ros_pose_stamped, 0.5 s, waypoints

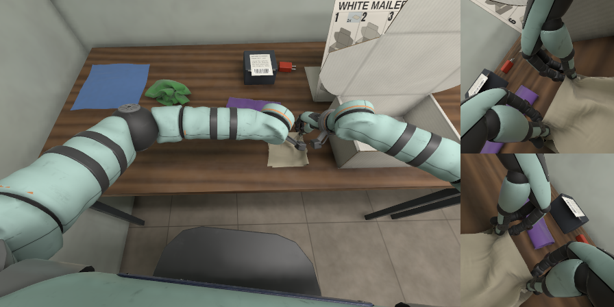R 501 -179 37, -1 0 -100, 89 45 -1, 0, tips 13 43 103, 17 53 104, 2 45 104. L 488 -91 37, 0 0 -100, -97 23 0, 0, tips 16 -42 104, 17 -53 105, 4 -33 99. Base. Head 6 54. Camera 131 5 565, 47 6 -88, 10 -100 -1
right_pose: {position: {x: 0.5012, y: -0.1795, z: 0.0369}, orientation: {x: -0.523, y: -0.852, z: 0.003, w: 0.002}}
right_gripper: {position: 0.0000}
right_thumb: {thumb_x: 0.0133, thumb_y: 0.0430, thumb_z: 0.1034}
right_index: {index_x: 0.0171, index_y: 0.0535, index_z: 0.1043}
right_middle: {middle_x: 0.0025, middle_y: 0.0448, middle_z: 0.1041}
left_pose: {position: {x: 0.4885, y: -0.0912, z: 0.0367}, orientation: {x: -0.621, y: 0.784, z: 0.002, w: 0.001}}
left_gripper: {position: 0.0000}
left_thumb: {thumb_x: 0.0161, thumb_y: -0.0423, thumb_z: 0.1039}
left_index: {index_x: 0.0169, index_y: -0.0532, index_z: 0.1050}
left_middle: {middle_x: 0.0042, middle_y: -0.0330, middle_z: 0.0993}
base: {forward: 0.0000, left: 0.0000, turn_left: 0.000}
head: {pan: 0.098, tilt: 0.949}

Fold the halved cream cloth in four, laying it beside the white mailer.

right_pose: {position: {x: 0.5233, y: -0.1770, z: 0.0214}, orientation: {x: -0.524, y: -0.852, z: 0.002, w: 0.001}}
right_thumb: {thumb_x: 0.0175, thumb_y: 0.0731, thumb_z: 0.0840}
right_index: {index_x: 0.0167, index_y: 0.0335, index_z: 0.0956}
right_middle: {middle_x: 0.0039, middle_y: 0.0365, middle_z: 0.0993}
left_pose: {position: {x: 0.5108, y: -0.0877, z: 0.0205}, orientation: {x: -0.621, y: 0.784, z: 0.001, w: 0.001}}
left_thumb: {thumb_x: 0.0180, thumb_y: -0.0746, thumb_z: 0.0830}
left_index: {index_x: 0.0166, index_y: -0.0303, index_z: 0.0953}
left_middle: {middle_x: 0.0046, middle_y: -0.0329, middle_z: 0.0984}
base: {forward: -0.0001, left: 0.0001, turn_left: 0.000}
